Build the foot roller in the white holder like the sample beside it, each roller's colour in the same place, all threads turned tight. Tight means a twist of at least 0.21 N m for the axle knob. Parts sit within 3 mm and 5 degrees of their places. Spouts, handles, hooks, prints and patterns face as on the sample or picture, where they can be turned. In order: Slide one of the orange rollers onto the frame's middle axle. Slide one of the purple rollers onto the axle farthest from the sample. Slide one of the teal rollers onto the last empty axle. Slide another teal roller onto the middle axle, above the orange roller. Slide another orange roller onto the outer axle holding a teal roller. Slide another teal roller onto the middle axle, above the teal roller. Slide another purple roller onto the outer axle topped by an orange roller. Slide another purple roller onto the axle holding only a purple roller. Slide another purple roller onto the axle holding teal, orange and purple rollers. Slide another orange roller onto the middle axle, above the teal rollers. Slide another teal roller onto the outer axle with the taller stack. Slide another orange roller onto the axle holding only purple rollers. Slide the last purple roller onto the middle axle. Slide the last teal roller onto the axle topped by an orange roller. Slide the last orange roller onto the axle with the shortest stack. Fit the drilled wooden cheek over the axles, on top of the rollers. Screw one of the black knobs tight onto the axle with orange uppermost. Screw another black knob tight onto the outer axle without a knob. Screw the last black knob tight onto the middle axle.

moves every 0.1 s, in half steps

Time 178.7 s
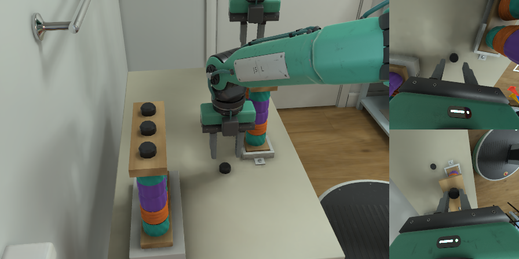C537 R530601470500600501600500499026e575509542 L514642418500600499600500510044e566545353

R502504501500412500509e481530517
R500500502500390500500
R502494501500390500500
R502492501498390500500
R502494501498390500500
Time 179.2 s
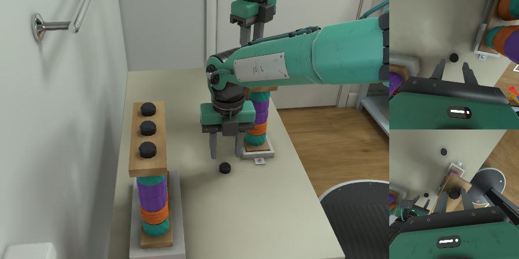C537 R530601470500600501571499570035e570518548 L514642418500600499600500510044e566545353

R500496502500390500500
R502498501500390500500e482534513
R502498501500390500500
R502498501498390500500
R502500501498390500500
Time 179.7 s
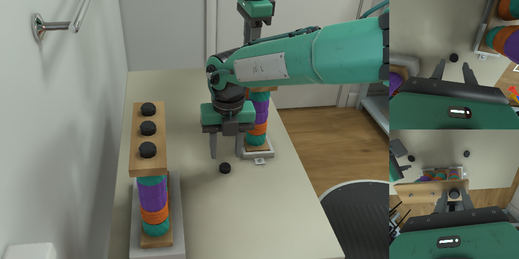C537 R530601470500600501471499596035e566526552 L514642418500600499600500510044e566545353

R500500502500390500500
R502500501500390500500e489530505
R502498501500390500500
R502498501500390500500
R502498501500390500500
